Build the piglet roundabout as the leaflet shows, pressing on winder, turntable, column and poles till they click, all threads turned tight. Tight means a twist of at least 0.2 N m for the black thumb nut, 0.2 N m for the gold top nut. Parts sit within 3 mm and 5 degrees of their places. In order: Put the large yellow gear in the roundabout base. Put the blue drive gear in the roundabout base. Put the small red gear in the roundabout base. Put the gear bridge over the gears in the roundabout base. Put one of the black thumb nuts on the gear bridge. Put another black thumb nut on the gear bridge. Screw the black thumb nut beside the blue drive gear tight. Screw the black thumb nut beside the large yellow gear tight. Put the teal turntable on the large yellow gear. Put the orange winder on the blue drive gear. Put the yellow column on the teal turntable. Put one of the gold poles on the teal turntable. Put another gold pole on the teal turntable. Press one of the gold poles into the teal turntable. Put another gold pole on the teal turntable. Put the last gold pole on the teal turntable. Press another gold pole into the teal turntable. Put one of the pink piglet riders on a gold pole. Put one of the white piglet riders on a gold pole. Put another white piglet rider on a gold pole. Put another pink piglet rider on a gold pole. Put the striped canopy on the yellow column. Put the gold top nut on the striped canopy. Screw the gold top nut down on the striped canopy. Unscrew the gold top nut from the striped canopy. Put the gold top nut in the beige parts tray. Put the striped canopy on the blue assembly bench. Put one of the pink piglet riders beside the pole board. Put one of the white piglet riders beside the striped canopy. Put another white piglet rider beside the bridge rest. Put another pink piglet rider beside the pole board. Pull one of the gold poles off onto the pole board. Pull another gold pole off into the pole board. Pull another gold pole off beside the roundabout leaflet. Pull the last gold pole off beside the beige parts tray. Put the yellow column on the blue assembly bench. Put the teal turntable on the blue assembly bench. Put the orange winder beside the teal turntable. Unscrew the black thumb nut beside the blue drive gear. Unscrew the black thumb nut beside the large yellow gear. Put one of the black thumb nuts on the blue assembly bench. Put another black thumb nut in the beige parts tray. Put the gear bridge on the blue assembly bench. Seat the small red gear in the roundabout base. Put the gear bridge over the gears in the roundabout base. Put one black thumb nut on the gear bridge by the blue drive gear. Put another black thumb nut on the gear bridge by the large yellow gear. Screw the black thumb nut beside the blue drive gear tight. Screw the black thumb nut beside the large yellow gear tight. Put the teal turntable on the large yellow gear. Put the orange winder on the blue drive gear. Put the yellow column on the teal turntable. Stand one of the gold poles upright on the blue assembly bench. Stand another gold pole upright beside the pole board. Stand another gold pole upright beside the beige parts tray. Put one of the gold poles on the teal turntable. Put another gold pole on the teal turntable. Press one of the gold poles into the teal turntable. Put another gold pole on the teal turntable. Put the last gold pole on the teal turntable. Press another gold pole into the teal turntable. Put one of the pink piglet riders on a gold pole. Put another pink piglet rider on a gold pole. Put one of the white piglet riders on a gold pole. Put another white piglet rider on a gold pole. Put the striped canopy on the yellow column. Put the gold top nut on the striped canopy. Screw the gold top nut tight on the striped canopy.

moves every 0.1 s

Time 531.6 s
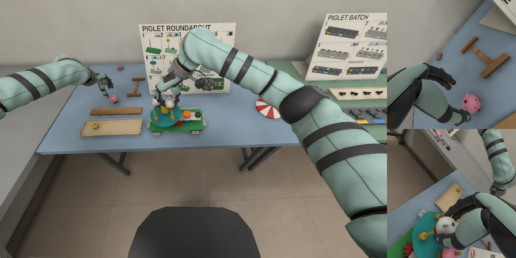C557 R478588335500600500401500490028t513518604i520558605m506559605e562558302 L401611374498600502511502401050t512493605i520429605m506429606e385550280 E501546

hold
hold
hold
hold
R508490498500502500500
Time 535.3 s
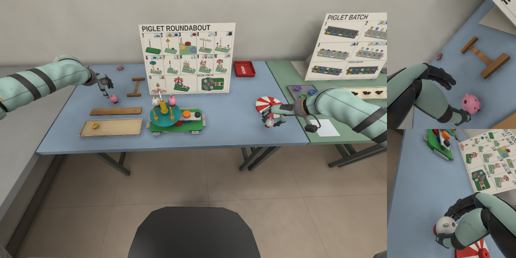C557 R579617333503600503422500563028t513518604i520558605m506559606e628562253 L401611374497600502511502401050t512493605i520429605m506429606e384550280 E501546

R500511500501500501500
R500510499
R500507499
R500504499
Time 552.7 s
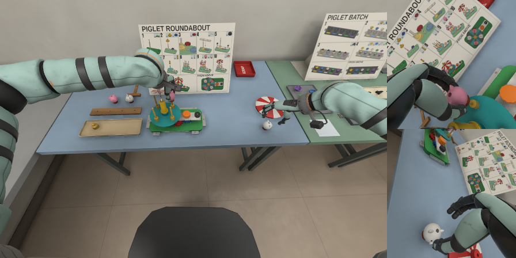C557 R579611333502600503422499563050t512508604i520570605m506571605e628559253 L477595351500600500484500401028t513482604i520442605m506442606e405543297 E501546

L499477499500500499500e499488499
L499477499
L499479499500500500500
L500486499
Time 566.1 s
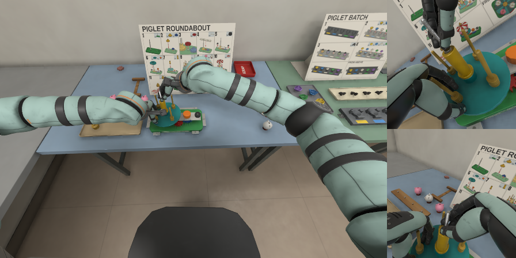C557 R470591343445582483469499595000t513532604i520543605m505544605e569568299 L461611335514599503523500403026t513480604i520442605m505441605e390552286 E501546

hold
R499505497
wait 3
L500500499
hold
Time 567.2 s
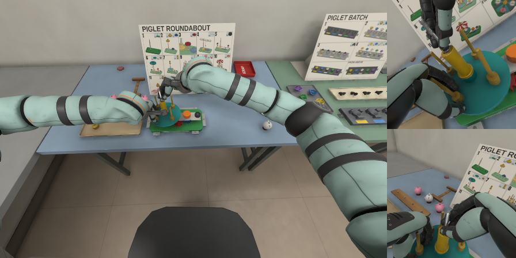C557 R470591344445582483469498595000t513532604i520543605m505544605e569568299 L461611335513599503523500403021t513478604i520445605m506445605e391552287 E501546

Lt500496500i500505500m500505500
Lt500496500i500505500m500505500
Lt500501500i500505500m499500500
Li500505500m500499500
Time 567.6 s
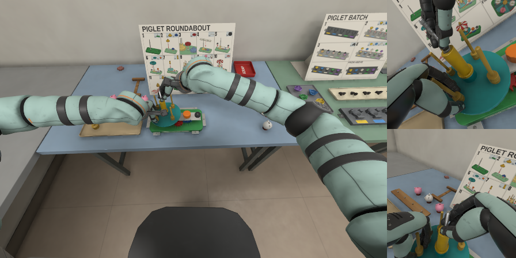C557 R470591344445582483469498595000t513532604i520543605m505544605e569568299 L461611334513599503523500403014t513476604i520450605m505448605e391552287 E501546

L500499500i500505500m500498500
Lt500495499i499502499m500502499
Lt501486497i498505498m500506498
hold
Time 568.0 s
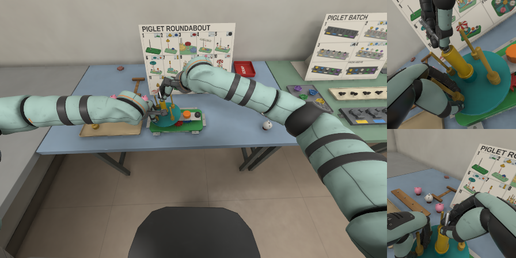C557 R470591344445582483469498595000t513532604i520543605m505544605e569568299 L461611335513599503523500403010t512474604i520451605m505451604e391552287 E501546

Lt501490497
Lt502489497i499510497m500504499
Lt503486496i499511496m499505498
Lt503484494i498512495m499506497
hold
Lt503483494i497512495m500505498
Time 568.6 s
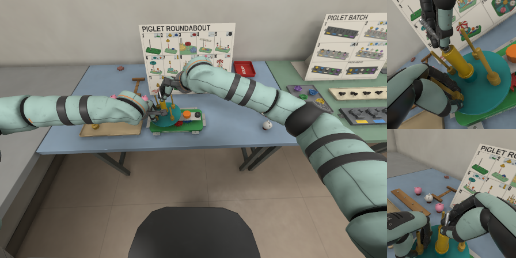C557 R470591344445582483469498595000t513532604i520543605m505544605e569568299 L461611335513599503523500403007t512472604i520451605m505454603e391552287 E501546

Li497513495
L500497499
L500496499
L500495500
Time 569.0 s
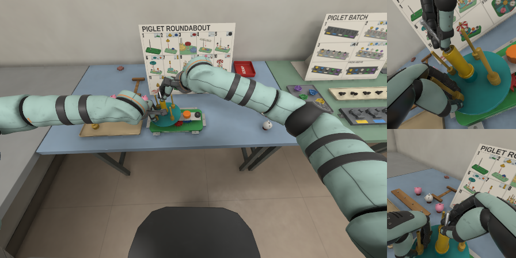C557 R470591343445582483469499595000t513532604i520543605m505544605e569568299 L461610335513599503523500403007t512472604i520451606m505454604e391552286 E501546

L500495500t503482494m500506498
L500495499t504479492i497515494m500507497
Lt504477491i497516493m500508496
Lt504476490i497517492m499509495
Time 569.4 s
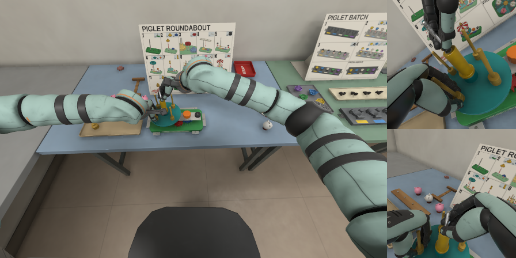C557 R470591343445582483469499595000t513531604i520543605m505544604e569568299 L461610334513599503523500403007t512472604i521451606m505454604e391552286 E501546

hold
Li495516493
hold
Rt501509497i499496499m500494499 Lt506475489i492515494m500511494
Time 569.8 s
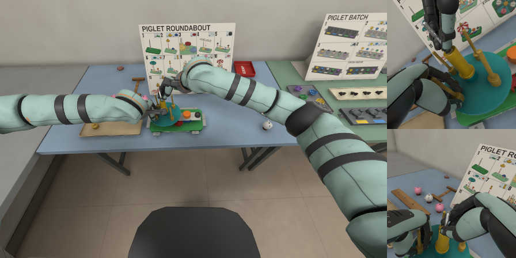C557 R470591343445582483469499595000t513532604i520543605m505544604e569568299 L461610334513599503523500403004t511471604i523454605m504454604e391552286 E501546

hold
Rt501511496i498495498m500493498
Lt508476489i494520491m503505498
Rt501513495i498494497m499492497 L500496500
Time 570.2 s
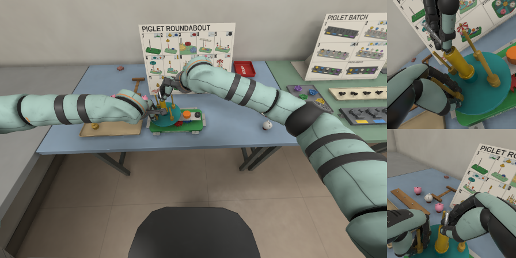C557 R470591344445582483469499595000t513532604i520543605m506543605e569568299 L461610334513599503523500403002t511470604i521451607m504460602e391552286 E501546

L500495500i494519491
Rt501515494i498493497m499491496 L501494500i495520491m500503498
Rt501516494 L502493500i494523489m499502498
Rt502518493i498493497
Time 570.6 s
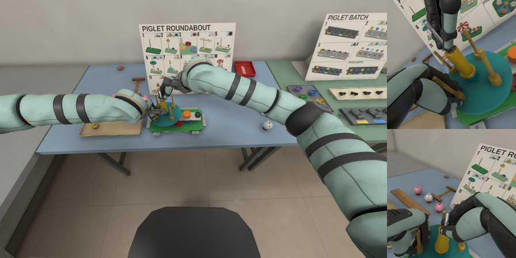C557 R470591343445582483469499595000t513531604i519542605m506543604e569568299 L461609334513599503523500403002t512471604i522451607m504460603e391551286 E501546

R499505496 L502493500
Rt502520492i498491496m498490496 L501492500
hold
Rt502521491i498491496m499488495 Li495521490m501503498
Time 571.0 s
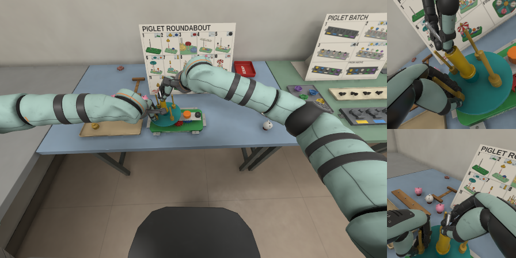C557 R470591343445582483469498595000t511532604i519540604m502542604e570568299 L461609334513599503523500403002t512470604i521451607m504459603e391551286 E501546

Rt504522490i498492496
hold
Rt503524489i497490495m499488494 Lt503475488i496519492m499505496
Rt502524489i497487494m498486493 Lt500481493i498517494m500502499
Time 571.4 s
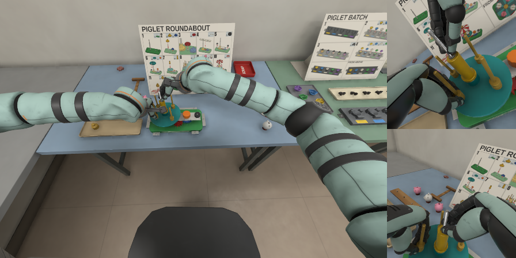C557 R470592344445582483469499595000t510536603i519544605m506543605e569568299 L461608335513599503523500403002t515470604i515448607m504462601e390551286 E501546

Rt505522489i497485493m497485492 Lt499483493m500500501
Rt505520490i499486494m497487493 Lt498483494i502520493m501497502
Rm498487493 L499499498t498483493i497518493m500499500
L499499498t501484494m500501499
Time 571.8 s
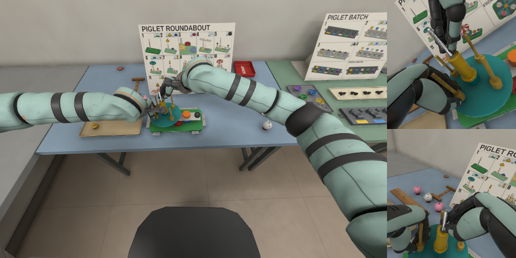C557 R470592344445582483469499595000t510537602i522542605m506542605e569568298 L461608334513599503523500403002t511469604i522449607m505459602e390551286 E501546

L499499498
hold
hold
R498502496t505518491i494490495m498488494 Lt503485494i496515494
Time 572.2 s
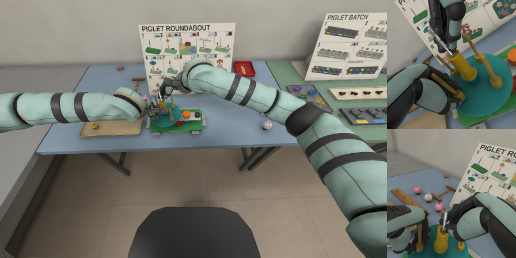C557 R470591344445582483469499595000t510537602i522542605m506542605e569568299 L461608334513599503523500403002t511469604i522450607m505459602e390551286 E501546

R498501496t505515493i495491496m498490495 Lt503488495i496514495m500501500
R498499496t504513494i496492496m498491495 Lt503489496m500500501
R498498496t504511495m498492496 Lt503490497i496513496m500499501
Rt503511496i497492497 Lt503491497
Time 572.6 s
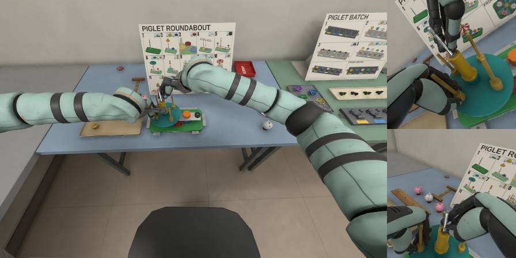C557 R470591343445582483469499595000t509537602i520543605m504542605e569568299 L461608334513599503523500403002t512470604i522449607m505460603e390550286 E501546

Rt505509497 Li496513496m500498501
Lt503492498
Ri498492497m499492496 Lt504492498
Rt504508497 Lm501497501
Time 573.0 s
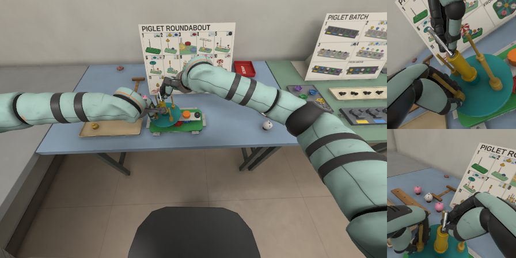C557 R470591343445582483469499595000t510537603i520544606m505542605e569568298 L461608334513599503523500403003t512470604i522449607m504460603e390550286 E501546

Ri498493497
R499499497
L501498499
Li497513496
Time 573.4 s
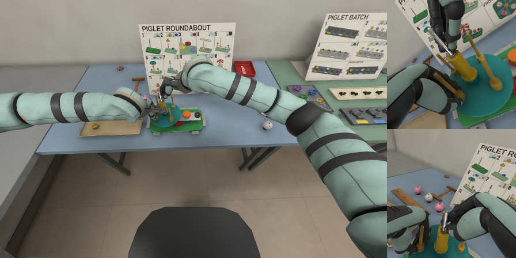C557 R470591343445582483469499595000t509537602i520544606m504542605e569568298 L461608334513599503523500403003t513470604i522449607m505459602e390550286 E501546

hold
hold
hold
L500497499
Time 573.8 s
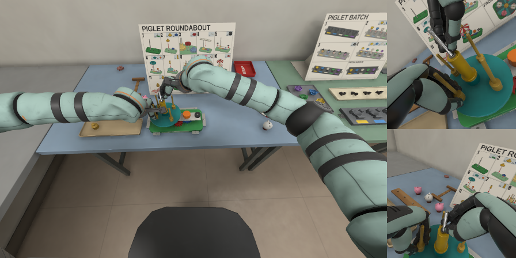C557 R470591343445582483469499595000t509537602i520544606m504542605e569568298 L461608334513599503523500403003t513470604i522449607m505459602e390550286 E501546

L493493501
L484489505501501500500
L472490511502502499500
L461494515502503499500
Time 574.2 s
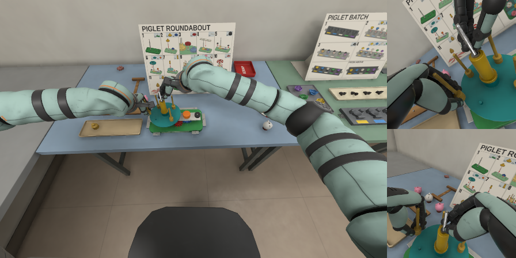C557 R470591343445582483469499595000t509537602i520544606m504542605e569568298 L451605338514599504521501402004t513470604i522449607m505459603e385548281 E501546

L455498517502503500500
L455500518503503500500
L456502517503503499500t503490497i496514495e487493481
L456505517503503499500t503489496
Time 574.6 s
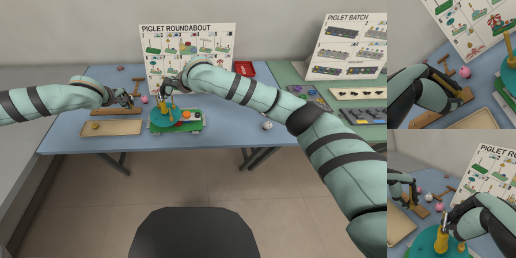C557 R471591343445582483469499595000t509537602i520544606m504542605e570568299 L432606347515599507516505401004t513470604i522450607m505458603e377544271 E501546

L456509517502503499500t504488496i495515494m500499501
L457513516502502500500
L458514516503502500500
L461515515503503499500m500498501
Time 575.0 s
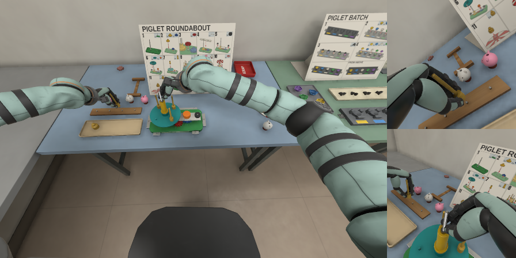C557 R471591343445582483469499595000t509537602i520544606m504542605e570568299 L413613355517598509512507401004t514470604i521449607m505459603e374545266 E501546

L471516511
L483515506
L494508502501500500500
Lt503490497i498514496m500497502
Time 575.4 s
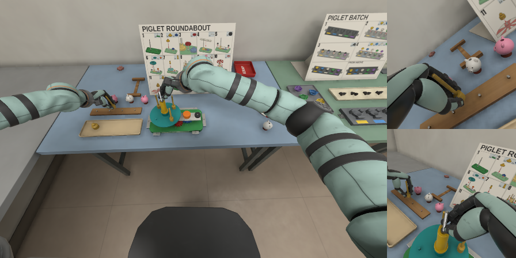C557 R471591343445582483469499595000t509537602i520543606m504542605e570568298 L406618358518598510511508401004t514470604i520449607m505459603e375548266 E501546

L501499498501500501500t502492497i498513496m501496502
hold
L501498499
L501498499
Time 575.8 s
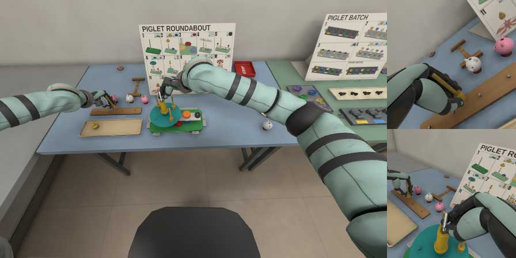C557 R471591343445582483469499595000t509537602i520543606m504542605e570568298 L406618358517598511511509401004t513471604i522449607m505458603e375548266 E501546

L501504499500500502500
L502509499501500504500
L502508499
L501506499501500502500
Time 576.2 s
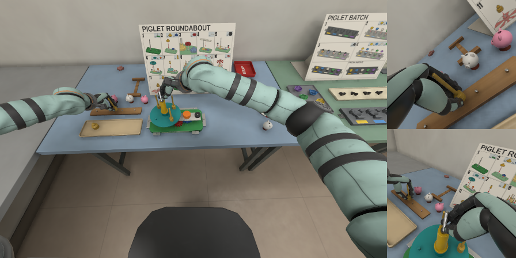C557 R471591343445582483469499595000t509537602i520543606m504542605e570568298 L406622358513598512511510401004t513471604i522450607m505458603e375551267 E501546

L501504499
L501502499
L501500499
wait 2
Lt502496499i498506498m500499501
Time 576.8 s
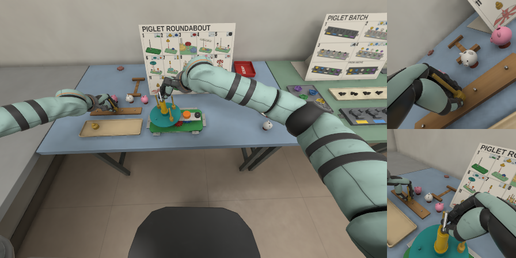C557 R471591343445582483469499595000t509537602i520543606m504542605e570568299 L406624358512598512511511401004t513471604i522450607m505458603e375552267 E501546

Lt500501500i500501500m500499500
Li500499500
Lt500502500i500498500m500497500
Lt500502500m500496501
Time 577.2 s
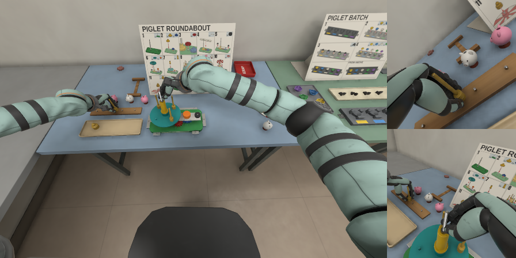C557 R471591343445582483469499595000t509537602i520543606m504542605e570568299 L406624358512598512511511401007t513472604i522448607m505458603e375552267 E501546

Lt500503500i499498500m500496501
Lt500508500i498491498m501488501
Lt500509500m500486501
Lt500506500i499494498m500488501
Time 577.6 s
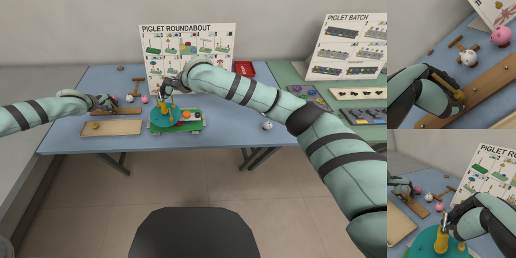C557 R471591343445582483469499595000t509537602i520543606m504542605e570568299 L406624358512598512511511401022t513479604i521441606m506447604e375552267 E501546

Lt500502500
Li500501500m500497501
hold
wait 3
L501497498
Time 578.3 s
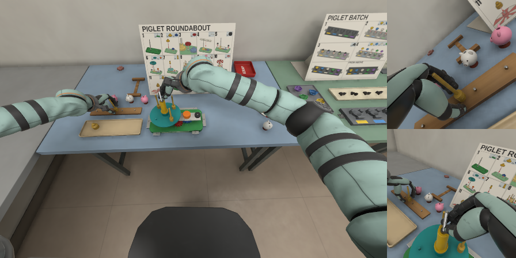C557 R471591343445582483469499595000t509537602i520543606m504542605e570568299 L406624358512598512511511401028t513481604i520440605m505440605e375552267 E501546

hold
hold
L501497499
hold
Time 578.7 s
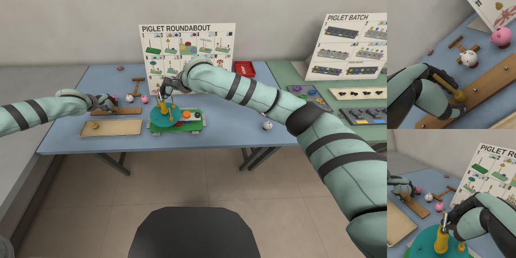C557 R471591343445582483469499595000t509537602i520543606m504542605e570568299 L406623358512598512511511401028t513481604i520440605m505440605e375552267 E501546

L500490499
L500477499
L501466498
L501461498
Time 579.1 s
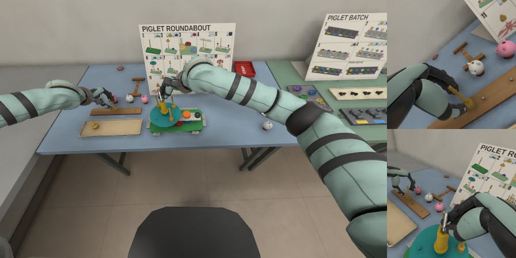C557 R471591343445582483469499595000t509537602i520543606m504542605e570568298 L406613358512598512511511401028t513481604i520440605m505440605e374547266 E501546

L508462498499503500500e500480499
L520468497498507499500
L532475496498511499500
L542482495497515500500
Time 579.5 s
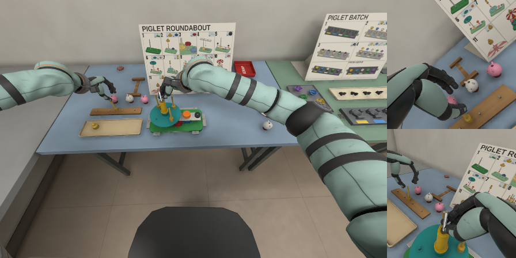C557 R471591343445582483469499595000t509537602i520543606m504542605e570568299 L416600357514599508498509400028t513481604i520440605m505440605e375540266 E501546

L547485495497517500500
L548486495497517499500
L548486495497517499500
L548486495497517499500
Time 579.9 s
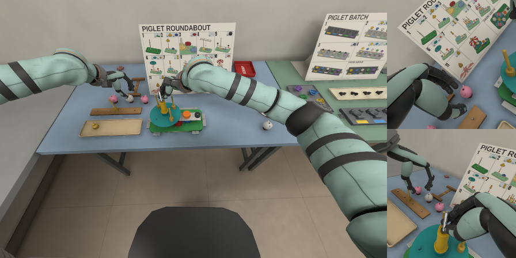C557 R471591343445582483469499595000t509537602i520543606m504542605e570568299 L437595355515599500472504404028t513481604i520440605m505440605e379540273 E501546

L548486495497516499500
L548487495497517500500e520500524
L542491495498515500500
L531498495498510499500
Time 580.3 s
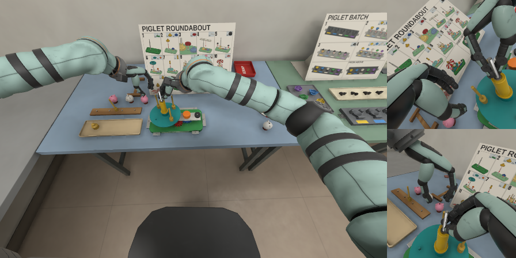C557 R470591343445582483469499595000t509537602i520543606m504542605e569568298 L456591353515599492451500413028t513481604i520440605m505440605e386540282 E501546

L519501496499506499500
L508500498
hold
hold
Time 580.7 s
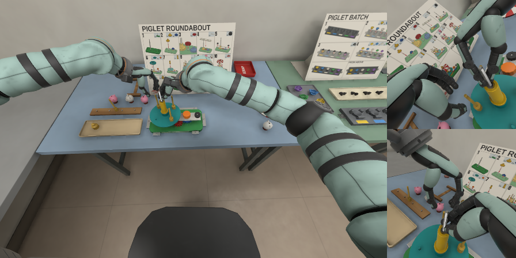C557 R470591343445582483469499595000t509537602i520543606m504542605e569568298 L460592353515598491448500415028t513481604i520440605m505440605e389541284 E501546

Rt504507498m501493497 L501508498
R500498497t504502499i499498499m501497498 L502518497
Rt504493501i500506500m501507500 L503522496500500500500
Rt503487502i501512501m500512500 L504523496
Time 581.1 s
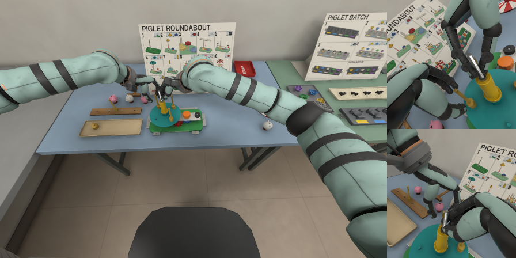C557 R471591343445582483469500595000t510534603i520547606m505545605e570568298 L460600352515598491448500415028t513481604i520440605m505440605e389545284 E501546

Rt503487502i500512500m500512500 L504523496
Rt502490501i500508499 L504522496
R501498499t500496500i500502499 L504517497
L503512498
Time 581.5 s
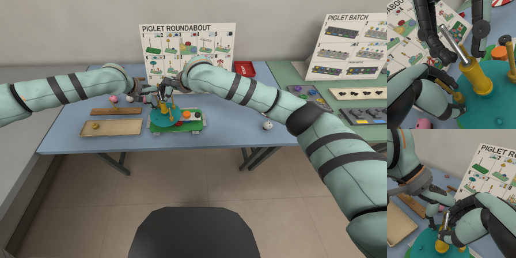C557 R470591343445582483469499595021t513523604i520556605m505555605e570568299 L462610351515598491448500415028t513481604i520440605m505440605e390550285 E501546

R501498499 L502506498
hold
hold
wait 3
L502498500
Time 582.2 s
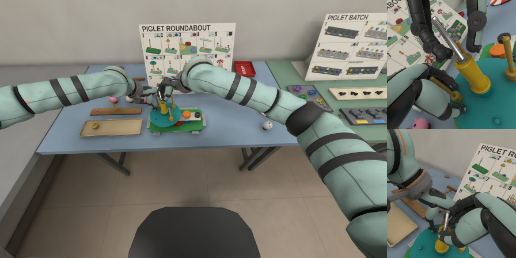C557 R470591343445582483469499595021t513523604i520556605m505556605e570568299 L462611351515598491448500415028t513481604i520440605m505440605e390551286 E501546

hold
hold
hold
Rt500505500i500495500m500495500 Lt500495500i500506500m500505500
hold
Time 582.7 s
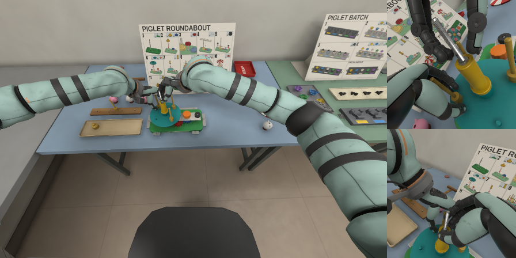C557 R470591343445582483469499595016t513525604i520554605m505553605e570568299 L462611351515598491448500415024t513479604i520443606m505442605e391551286 E501546

Ri500495500m500495500 Li500506500m500505500
Rt500504500i500495500m500495500 Lt500496500i500506500m500505500
Rt500504500i500495500m500495500 Li500506500m500505500
Rt500504500i500495500m500494500 Lt499497500i500506500m500505500
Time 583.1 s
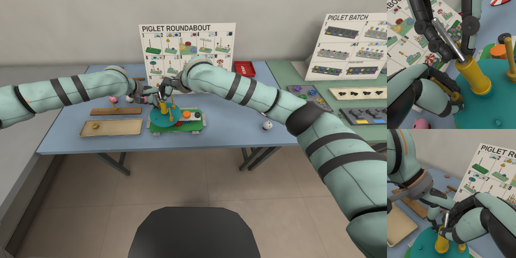C557 R470591343445582483469499595005t513529604i521548606m505547606e570568299 L462611351515598491448500415013t513475604i520450606m505448605e391551286 E501546

Rt500504500i499494500m500494500 Lt499496500i500506500m500505500
Rt500504500i499495500 Lt500501500i500504500m500505500
Rt500502500m500499500 Lt500496499i499503499m500502499
Rt501507498i499496498m499496498 Lt502486496i498507497m499505497
